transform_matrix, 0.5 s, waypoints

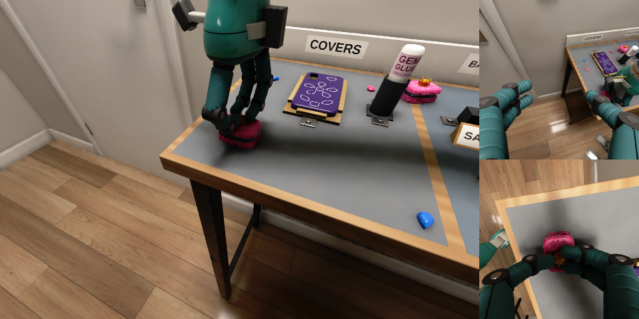R 428 -32 29, 0 0 -100, 81 -58 0, 6, tips 0 -13 130, 12 10 131, -12 11 131. L 518 195 249, 52 -56 -64, -73 -68 1, 75, tips 0 46 146, 12 -45 147, -12 -45 147. Base. Head -6 45. Camera 189 -8 193, 71 -7 -70, -10 -99 0
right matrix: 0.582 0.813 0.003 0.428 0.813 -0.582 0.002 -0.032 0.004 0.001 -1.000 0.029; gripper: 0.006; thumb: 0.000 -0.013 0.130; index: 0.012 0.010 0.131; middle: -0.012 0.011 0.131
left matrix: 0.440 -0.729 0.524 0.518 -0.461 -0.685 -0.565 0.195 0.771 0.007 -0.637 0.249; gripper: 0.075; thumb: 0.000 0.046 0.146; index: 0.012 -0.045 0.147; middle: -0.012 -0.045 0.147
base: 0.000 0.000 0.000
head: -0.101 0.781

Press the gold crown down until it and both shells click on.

right matrix: 0.582 0.813 0.004 0.428 0.813 -0.582 0.002 -0.032 0.004 0.002 -1.000 0.029; gripper: 0.010; thumb: 0.000 -0.015 0.130; index: 0.012 0.012 0.131; middle: -0.012 0.013 0.131
left matrix: 0.440 -0.729 0.524 0.518 -0.461 -0.685 -0.565 0.194 0.771 0.007 -0.637 0.249; index: 0.012 -0.046 0.147; middle: -0.012 -0.046 0.147
head: -0.099 0.780
